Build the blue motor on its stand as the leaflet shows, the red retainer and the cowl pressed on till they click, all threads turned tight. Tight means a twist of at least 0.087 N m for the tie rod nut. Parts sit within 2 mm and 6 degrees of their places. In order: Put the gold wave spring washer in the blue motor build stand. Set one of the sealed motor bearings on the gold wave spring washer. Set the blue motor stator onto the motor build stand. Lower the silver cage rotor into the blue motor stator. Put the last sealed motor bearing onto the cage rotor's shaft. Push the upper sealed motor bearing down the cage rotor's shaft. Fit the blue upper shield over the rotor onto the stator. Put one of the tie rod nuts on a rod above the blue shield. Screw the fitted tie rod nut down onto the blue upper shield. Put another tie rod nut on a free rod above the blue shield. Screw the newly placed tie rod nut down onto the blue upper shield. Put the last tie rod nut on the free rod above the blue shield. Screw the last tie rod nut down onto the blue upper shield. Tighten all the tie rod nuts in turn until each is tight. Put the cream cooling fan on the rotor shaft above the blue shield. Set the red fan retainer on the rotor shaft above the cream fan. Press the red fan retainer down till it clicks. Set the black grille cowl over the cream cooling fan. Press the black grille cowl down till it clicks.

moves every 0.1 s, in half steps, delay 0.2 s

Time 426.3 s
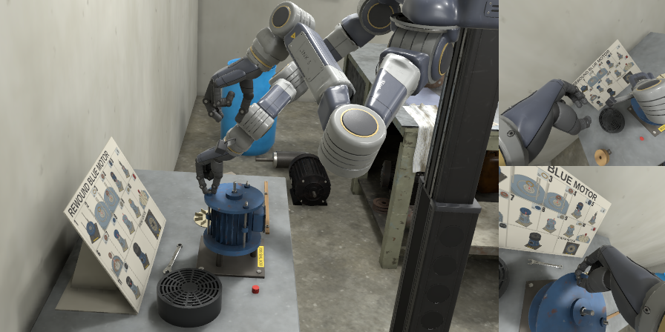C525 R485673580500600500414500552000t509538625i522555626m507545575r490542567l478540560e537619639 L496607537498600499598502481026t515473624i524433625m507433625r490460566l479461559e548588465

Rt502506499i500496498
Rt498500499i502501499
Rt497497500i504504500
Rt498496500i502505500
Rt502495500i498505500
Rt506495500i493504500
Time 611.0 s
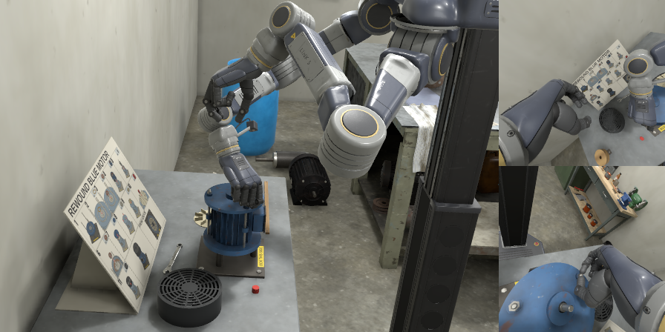C525 R509677564500600500566500425000t518535606i520556608m507544570r490541562l478539556e530611644 L497607537498600499598502481026t515473624i524433625m507433625r490460566l479461559e548588464

hold
Rt501512494i501488493m500500499r500500499l500500499
hold
Rt501513493i502487492
hold
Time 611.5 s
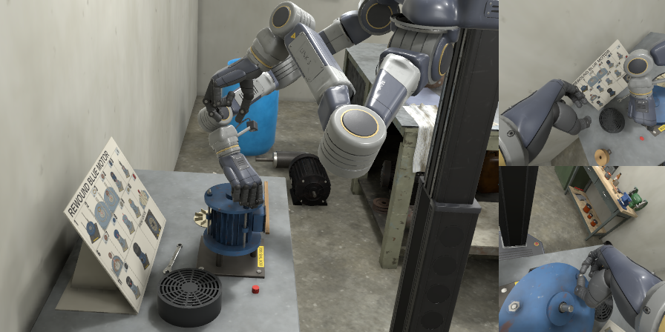C525 R509677564500600500566500425000t518535606i519555608m507544569r490541561l479540555e530611644 L497607537498600499598502481026t515473624i524433625m507433625r490460566l479461559e548588464

Rt502514493i503486491m500500499r500501499
hold
Rt502515492i503485490
hold
Rt502516491i503484489m500500499r499500499l500501499
hold
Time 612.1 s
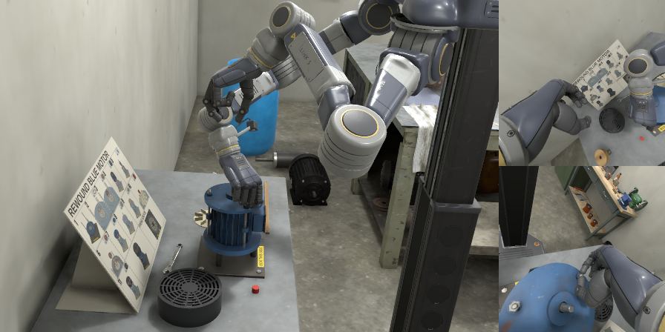C525 R509677564500600500566500425000t518535606i519556608m507544567r490542560l479540555e530611644 L497607537498600499598502481026t515473624i524433625m507433625r490460566l479461559e548588464

Rt502517490i503483488
R502502504500512500500
R502502504500528500500t502518489i503482487m500500499r500500499
R501502503500536500500
R501502503500538500500t503519488i504481486l501500499
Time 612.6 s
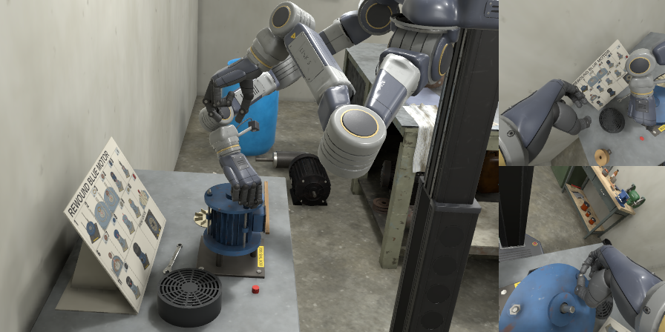C525 R509677564500600500563500423000t518535606i519556608m507544567r490542559l478541554e531611645 L497607537498600499598502481026t515473624i524433625m507433625r490460566l479461559e548588464

R502502504500538500500
R502502504500540500500t503520487i504480485r500501499e523512528
R502502504500540500500
R502502504500538500500t503522486i505479484m500501499l500500499
R502502504500538500500
